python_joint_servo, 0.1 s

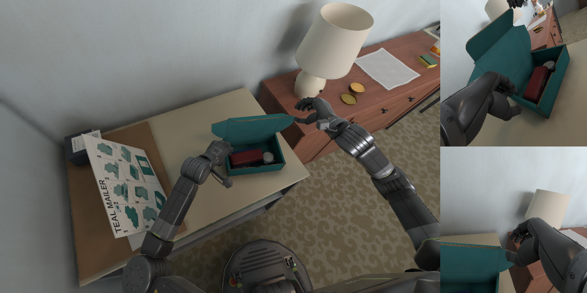R joints 63 28 -41 114 16 -88 76, 592 -111 1074, 52 32 -79, 84 -38 40, 28, tips 15 25 124, 21 68 126, 4 68 126, -13 69 121, -27 71 109. L joints 54 48 -46 101 74 -50 -7, 551 159 909, 19 -24 -95, -68 67 -30, 28, tips 15 -25 124, 21 -68 125, 4 -68 126, -13 -69 121, -27 -71 109. Torso joints 255. Base. Camera 211 286 1629, 48 -14 -87, -23 -97 4
right.servo_j([1.106, 0.480, -0.722, 1.985, 0.276, -1.531, 1.329])
right.gripper.move(0.028)
right.move_thumb(0.015, 0.025, 0.124)
right.move_index(0.021, 0.068, 0.126)
right.move_middle(0.004, 0.068, 0.126)
right.move_ring(-0.013, 0.069, 0.121)
right.move_little(-0.027, 0.071, 0.109)
left.servo_j([0.937, 0.845, -0.808, 1.767, 1.290, -0.881, -0.116])
left.gripper.move(0.028)
left.move_thumb(0.015, -0.025, 0.124)
left.move_index(0.021, -0.068, 0.125)
left.move_middle(0.004, -0.068, 0.126)
left.move_ring(-0.013, -0.069, 0.121)
left.move_little(-0.027, -0.071, 0.109)
torso.move(0.255)
base.move(0.000, 0.000, 0.000)

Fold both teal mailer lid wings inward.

right.servo_j([1.060, 0.503, -0.619, 1.891, 0.422, -1.497, 1.359])
right.move_ring(-0.013, 0.068, 0.121)
left.servo_j([0.904, 0.853, -0.772, 1.789, 1.182, -0.859, 0.150])
